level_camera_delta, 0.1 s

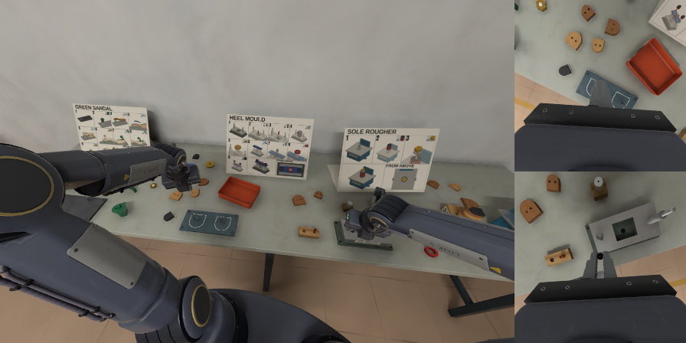R 336 587 311, 12 94 33, 94 0 -34, 11. L -255 530 445, -9 94 33, 96 0 28, 0. Base. Camera 711, 0 71 71, 100 0 0

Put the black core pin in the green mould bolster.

R542499508500498500490 L500500501500500500501 B500500500
